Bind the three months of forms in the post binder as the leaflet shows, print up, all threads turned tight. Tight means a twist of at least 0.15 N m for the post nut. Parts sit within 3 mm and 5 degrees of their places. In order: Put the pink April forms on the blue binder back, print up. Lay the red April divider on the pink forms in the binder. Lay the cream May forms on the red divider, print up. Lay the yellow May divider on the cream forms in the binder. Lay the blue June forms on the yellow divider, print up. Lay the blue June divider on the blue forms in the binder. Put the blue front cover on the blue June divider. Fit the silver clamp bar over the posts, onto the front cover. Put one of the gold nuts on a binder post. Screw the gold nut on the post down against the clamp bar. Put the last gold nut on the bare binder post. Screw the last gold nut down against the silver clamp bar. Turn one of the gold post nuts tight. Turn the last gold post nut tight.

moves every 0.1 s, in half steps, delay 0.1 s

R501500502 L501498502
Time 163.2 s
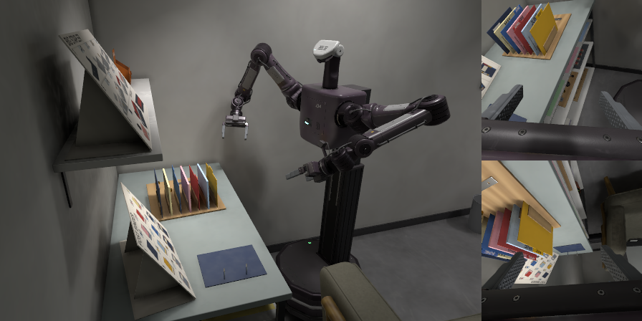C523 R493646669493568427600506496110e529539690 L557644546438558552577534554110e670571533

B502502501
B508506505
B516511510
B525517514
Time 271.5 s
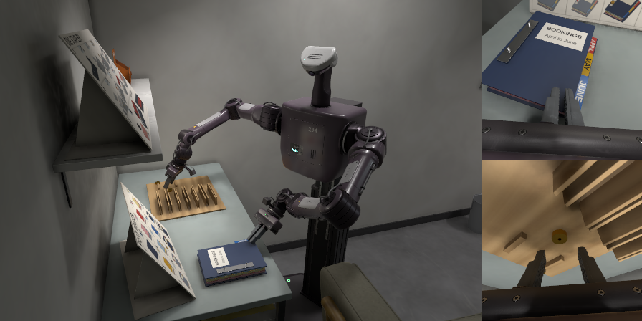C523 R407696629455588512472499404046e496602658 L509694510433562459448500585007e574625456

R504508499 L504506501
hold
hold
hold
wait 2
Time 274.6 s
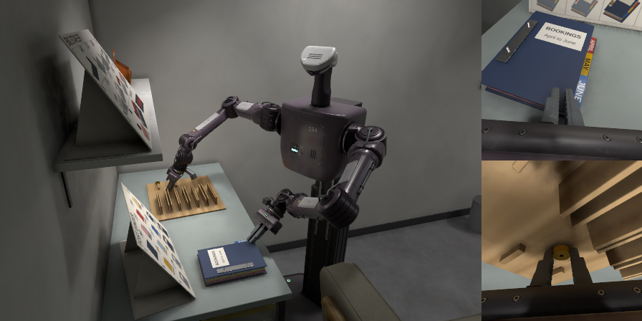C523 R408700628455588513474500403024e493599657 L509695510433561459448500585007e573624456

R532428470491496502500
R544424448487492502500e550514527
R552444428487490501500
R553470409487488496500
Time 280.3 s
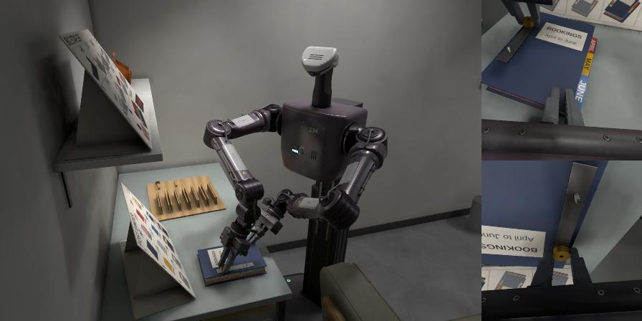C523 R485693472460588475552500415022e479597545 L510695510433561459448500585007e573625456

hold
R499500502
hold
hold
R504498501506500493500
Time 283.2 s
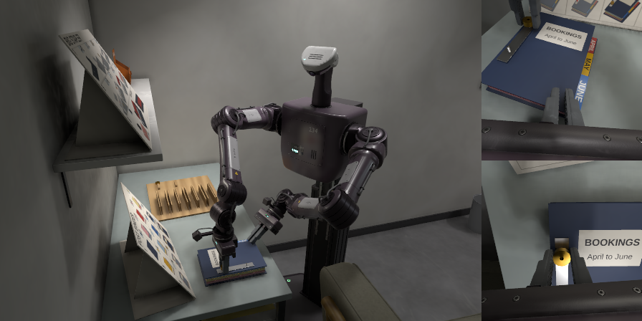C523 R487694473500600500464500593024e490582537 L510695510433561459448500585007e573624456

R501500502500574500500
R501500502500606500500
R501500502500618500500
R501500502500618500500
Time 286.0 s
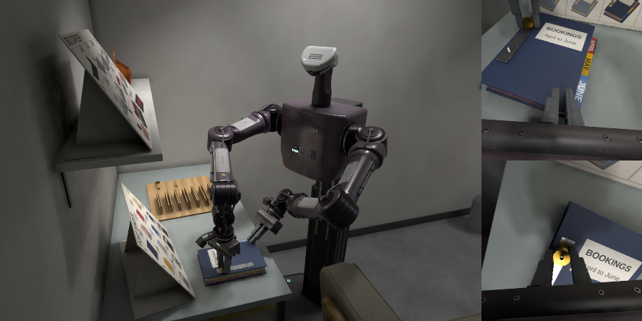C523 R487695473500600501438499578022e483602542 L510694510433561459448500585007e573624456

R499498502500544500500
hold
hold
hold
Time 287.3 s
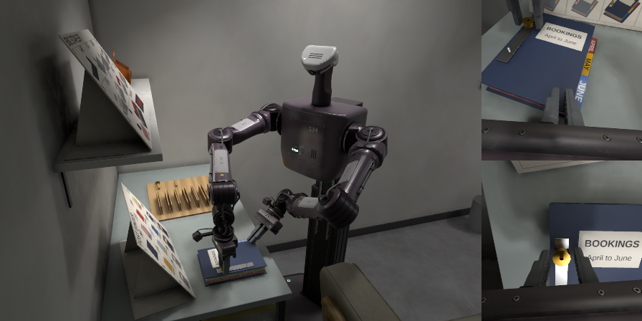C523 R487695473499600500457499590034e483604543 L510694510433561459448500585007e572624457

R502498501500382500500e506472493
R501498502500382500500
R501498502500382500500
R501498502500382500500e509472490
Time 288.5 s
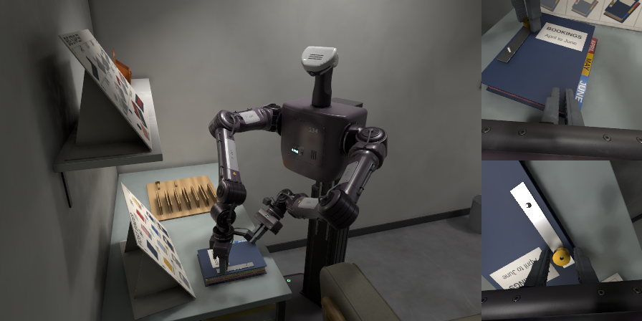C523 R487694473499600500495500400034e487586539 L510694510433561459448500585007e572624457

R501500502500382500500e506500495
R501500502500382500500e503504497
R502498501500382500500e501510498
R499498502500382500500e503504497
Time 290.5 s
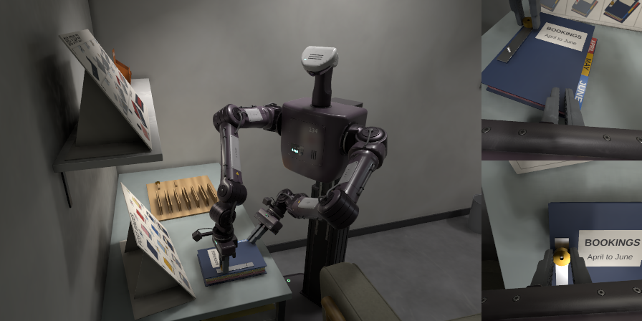C523 R487695473500600500464500593023e491580536 L510694510433561459448500585007e573624456

hold
R501498502500528500500
R501498502500574500500
R502498501500606500500e479538508
R502498501500616500500e476552510
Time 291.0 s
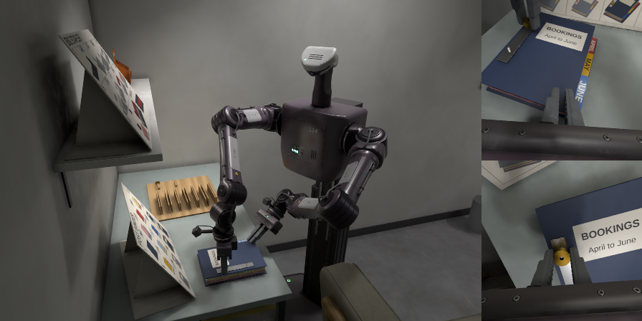C523 R487695473500600500500500600022e490582537 L510694510433561459448500585007e572624456

R501498502500618500500
R501498502498618499500
R501498502498618499500
R501498502499618502500
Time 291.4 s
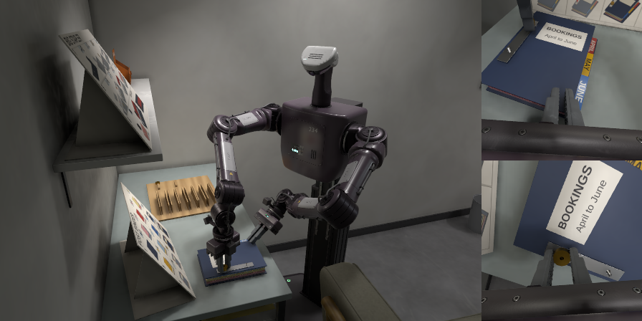C523 R487695473500600500578500562022e485591540 L510694510433561459448500585007e572624457

R502498501499618502500
R502498501498618499500
R502498501498618499500e497524503
R501498502500618500500e502514501
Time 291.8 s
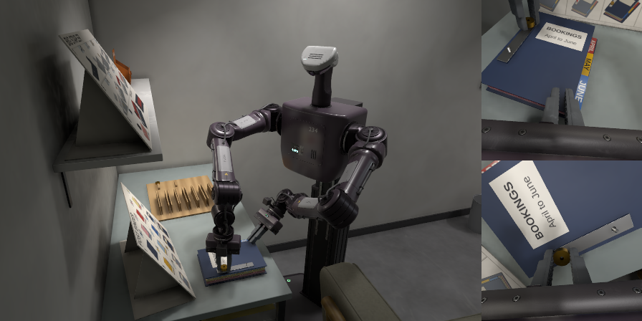C523 R487695473500600500597500477022e483598542 L510694510433561459448500585007e572624457

R501498502499618502500e503506497
R501498502499618502500e504500495
R501498502500618500500e505496497
R501498502500618500500e504502499
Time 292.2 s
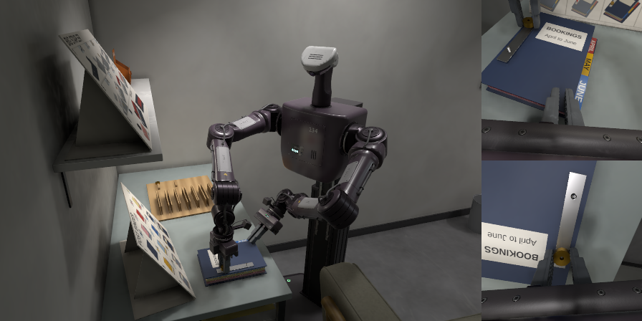C523 R487695473500600500543500410022e483599542 L510694510433561459448500585007e572624457

R501498502499618502500e504506495
R501498502499618502500e504502499
R501498502500618500500e504502499
R501498502500618500500e505502497
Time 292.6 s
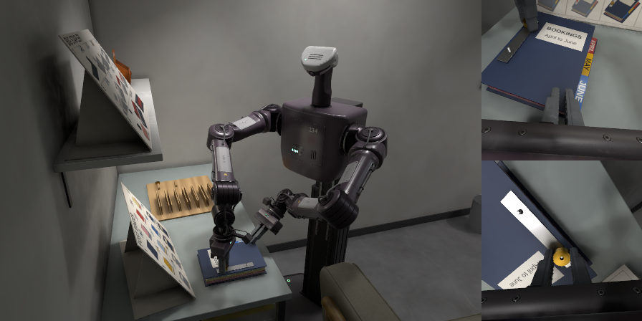C523 R487695473499600500457500410022e483600542 L510694510433561459448500585007e572624457

R501498502500618500500e505500497
R501498502498618501500e501498498
R501498502499618502500e504502501
R501498502500620500500e504504499
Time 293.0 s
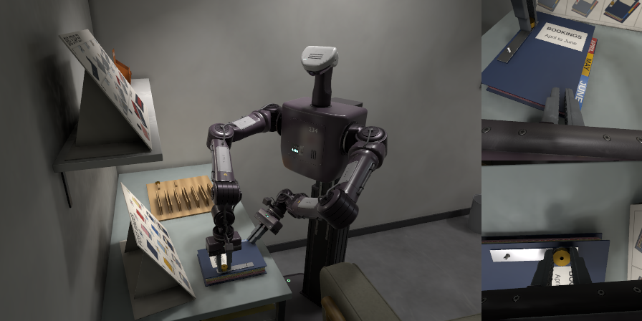C523 R487695473499600500403500477022e483599542 L510694510433561459448500585007e572624457

R501498502500620500500e505500497
R501498502500618500500
R501498502499618502500e502520501
R501498502499618502500
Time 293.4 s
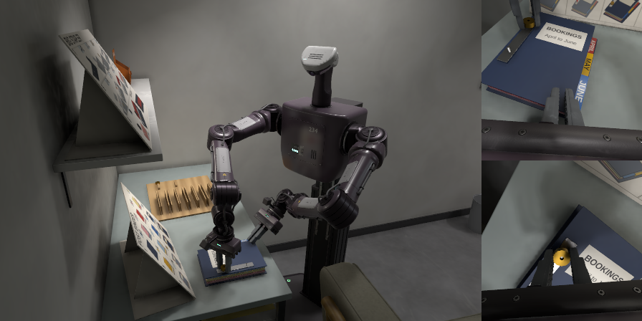C523 R487695473500600501422499563022e483601542 L510694510433561459448500585007e572624457

R501498502500592500500
R501498502498544499500
hold
R501498502500500500500
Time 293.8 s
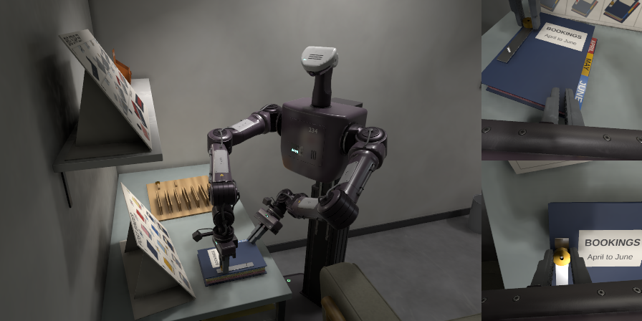C523 R487695473499600500464500593022e482604543 L510694510433561459448500585007e572624456

hold
hold
R501498502500500500512
hold
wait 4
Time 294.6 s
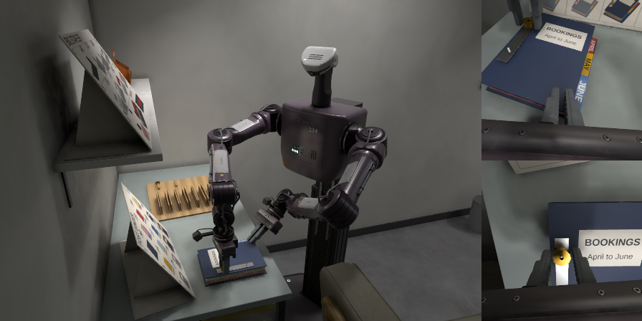C523 R487695473499600500464499593035e482604543 L510694510433561459448500585007e572624456

R499498502500474500500
R499498502500426500500e504482493
R502498501500392500500
R502500501500382500500
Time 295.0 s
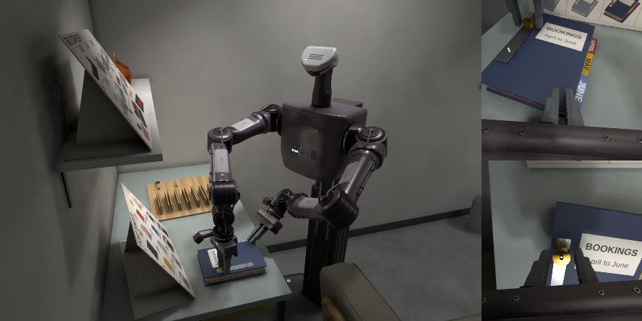C523 R487695473499600500442499581034e482602543 L510694510433561459448500585007e572624457

R501500502500382500500e507474492
R501498502500382500500
R501498502502382501500
R501500502502382501500e512474487
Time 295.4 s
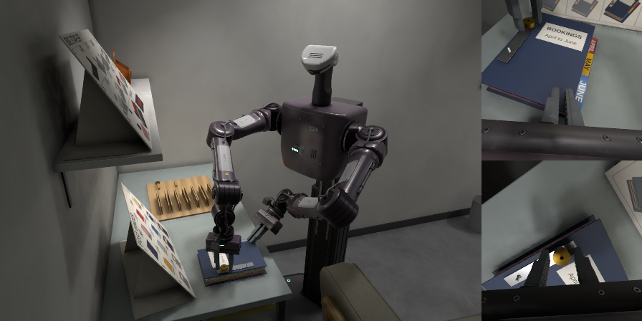C523 R487695473499600500400499505034e483596541 L510694510433561459448500585007e572623457

R499498502500382500500
R499498502500382500500e514468489
R499498502500384500500
R501498502502384501500
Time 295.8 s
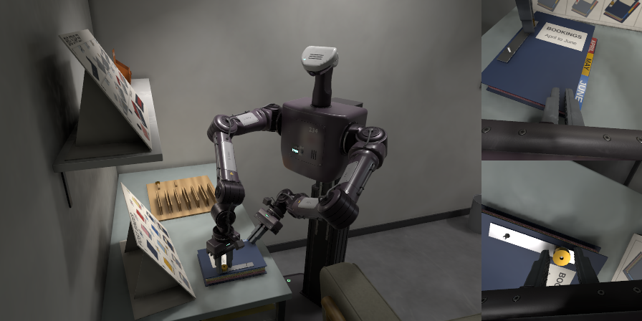C523 R487695473499600500434500425034e485590540 L510694510433561459448500585007e572624457

R503500503502382501500e510496493
R500498500501382498500e500504500
R499500502501382498500e500502500
R499498502500382500500e503504497
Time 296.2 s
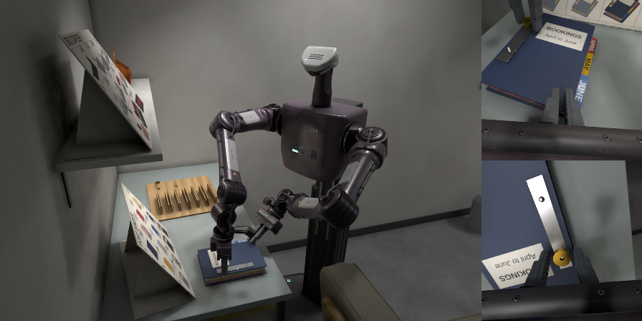C523 R487695473500600501517501402034e487587538 L510694510432561459448500585007e572624456

R501500502500382500500e501508498
R501498502500382500500e503506497
R501498502500382500500e503506497
R500498500500382500500e503506497
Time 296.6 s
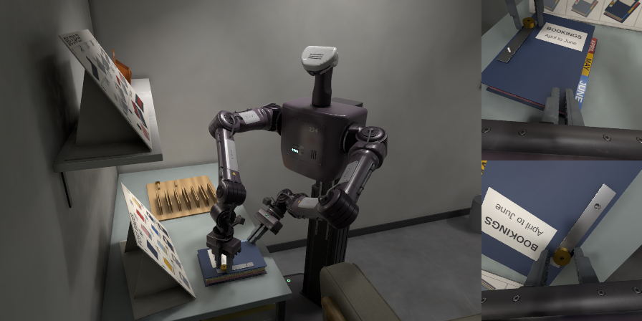C523 R487695473499600500588501452034e487587538 L510694510433561459448500585007e572624457

R499500502500384500500e506502495
R501500502501382498500e506502495
R501498502501382498500e503504497
R501498502500382500500e503506497
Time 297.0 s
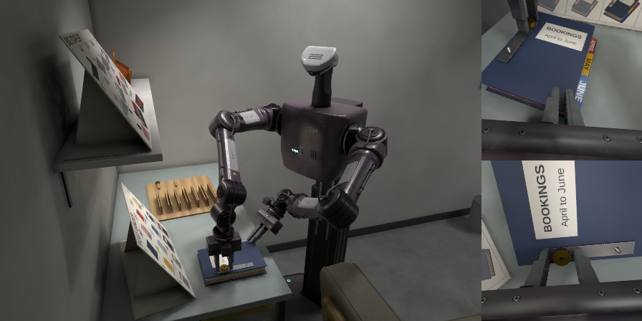C523 R487695473500600500592500538034e487586538 L510694510433561459448500585007e572624457

R499500502500382500500e506502495
R499500502500382500500
R502498501500382500500
R502498501500382500500
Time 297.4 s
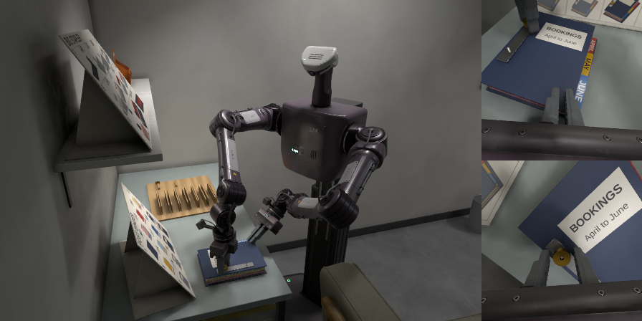C523 R487695473499600500528500596034e488585538 L510694510433561459448500585007e572624457

R499498502500408500466
R501498504500456500500
hold
hold
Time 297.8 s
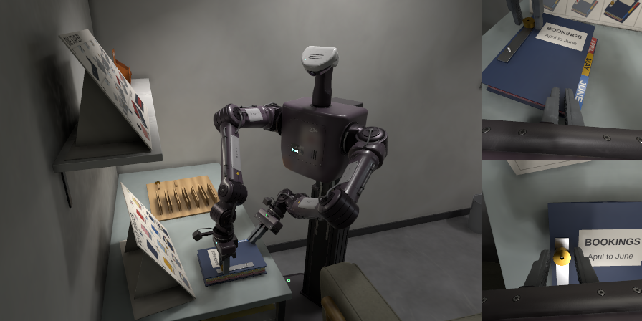C523 R487695473499600500464500593034e492580536 L510694510433561459448500585007e572624457

hold
hold
R499498502500528500500
R499498502500574500500
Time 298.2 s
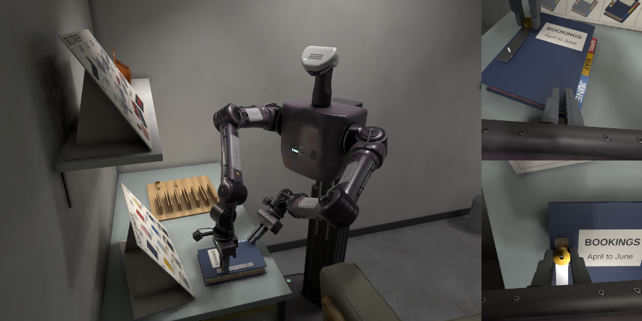C523 R487695473499600500464500593022e492580536 L510694510433561459448500585007e573624457

R500500500500606500500e474546511
R500498500500618500500
R499498502498618499500
R499498502498618499500
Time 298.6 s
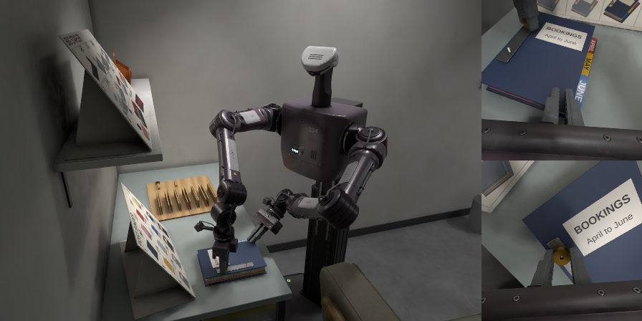C523 R487695473499600501533500594022e487587538 L510694510433561459448500585007e573624456

R501498502498618499500
R501498502500618500500
R501498502500618500500
R501498502499618502500
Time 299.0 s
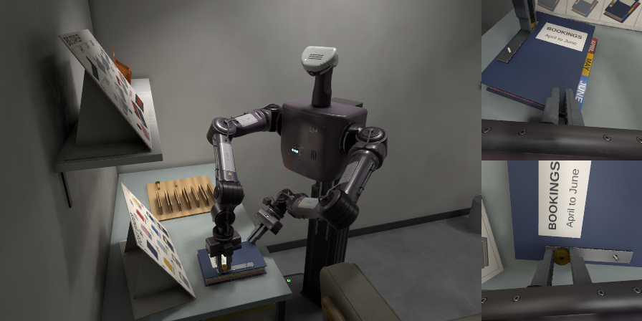C523 R487695473500600501595500533022e484594541 L510694510433561459448500585007e572624456

R501498502499618502500
R501498502498618499500e497518503
R501498502498618499500e500504500
R501498502499618502500e506498495
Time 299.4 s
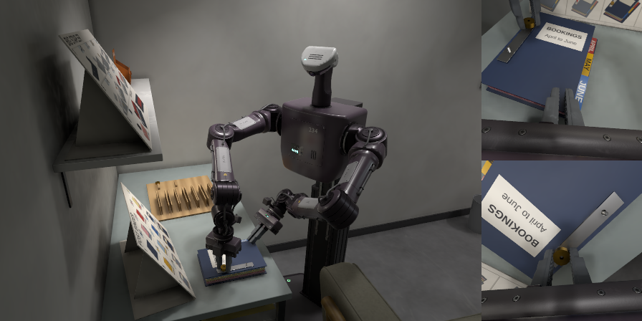C523 R487695473500600500584500446022e483600542 L510694510433561459448500585007e572624456

R501498502499618502500e505500497
R501498502500618500500e504502499
R501498502500618500500e506498495
R501498502500618500500e505500497
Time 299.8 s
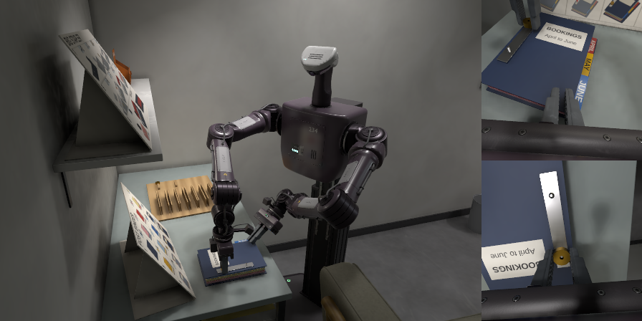C523 R487695473500600500511500401022e483599542 L510694510433561459448500585007e572624457

R502498501500618500500e506504495
R502498501499618502500e506504495
R502498501499618502500e505504497
R502498501498618499500e501502498
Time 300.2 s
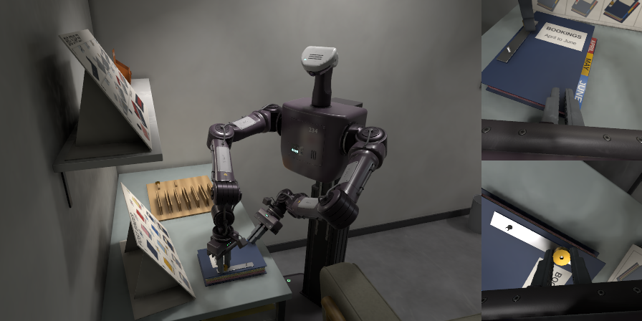C523 R487695473500600501429500429022e483599542 L510694510433561459448500585007e572624456

R502498501498620499500e501504498
R502498501499618502500e506502495
R502498501499618502500e506498495
R502498501498618501500
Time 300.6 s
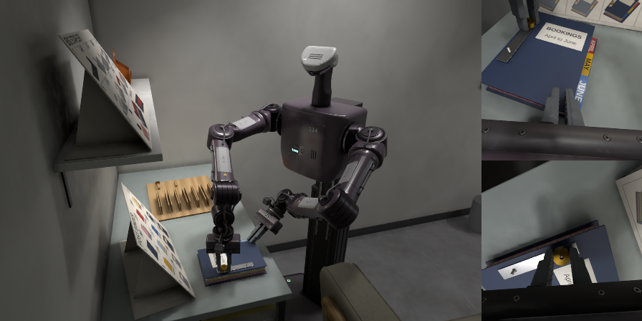C523 R487695473500600501401500511022e483600542 L510694510433561459448500585007e572624457

R502498501498618501500e499516504
R502498501500618500500
R499498502500592500500
R499498502498544499500
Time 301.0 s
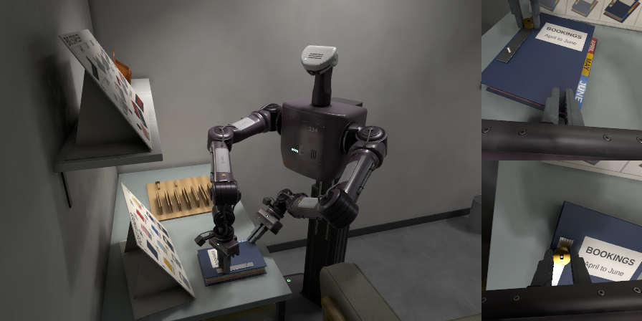C523 R487695473499600501447499585022e483602542 L510694510433561459448500585007e572624457

hold
hold
R502498501500500500512
hold
hold
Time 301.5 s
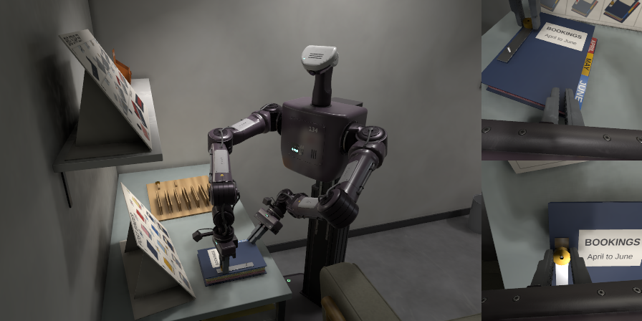C523 R487695473500600501464499593022e483604543 L510694510433561459448500585007e572624457

hold
hold
hold
R499498504500492500500
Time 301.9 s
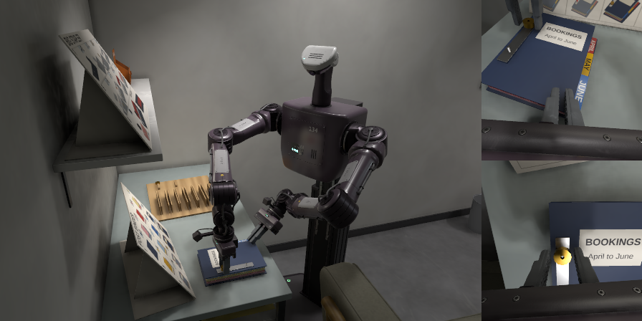C523 R487695473500600500464499593034e483604543 L510694510433561459448500585007e572624457

R499498504500450500500
R501500502500406500500
R501500502500386500500e505474491
R501500502500382500500
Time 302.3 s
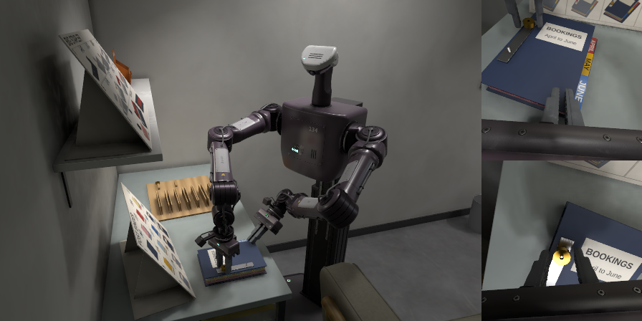C523 R487695473500600500425500566034e483602542 L510694510433561459448500585007e572624457

R502498501500382500500
R502498501500382500500e510470488
R499498502500382500500
R501498502502382501500
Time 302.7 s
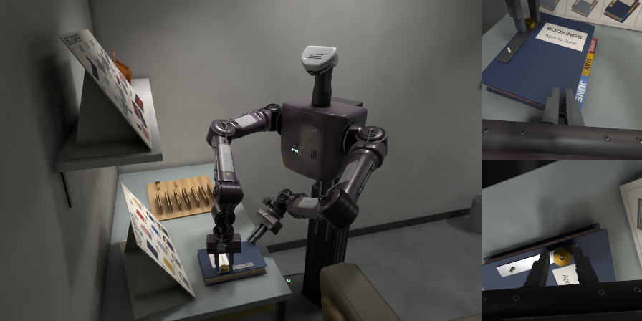C523 R487695473499600500402499483034e484595541 L510694510433561459448500585007e572624457

R501500502502382501500
R499498502500384500500e515466490
R499498502500382500500
R501498502500382500500e510488493
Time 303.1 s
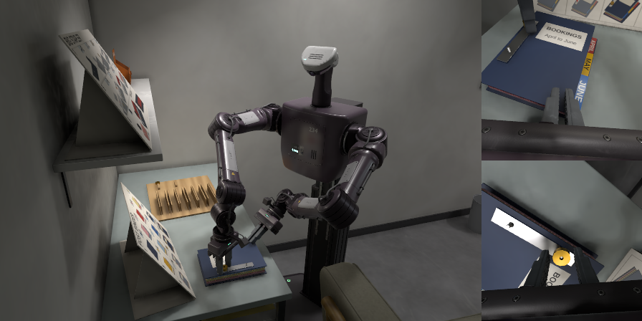C523 R487695473499600500452500412034e486588539 L510694510432561459448500585007e572624457

R501498502501382498500e501506498
R499500502500382500500e501508498
R499500502500382500500e503504497
R501498502500382500500e506504495
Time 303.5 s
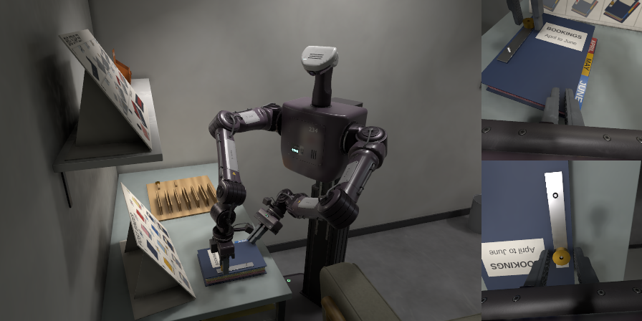C523 R487695473499600500539500408034e487587539 L510694510433561459448500585007e572624457

R501498502500382500500e503506497
R501500502500382500500e503504497
R499500502500382500500e503502497
R499498502500382500500e503506497
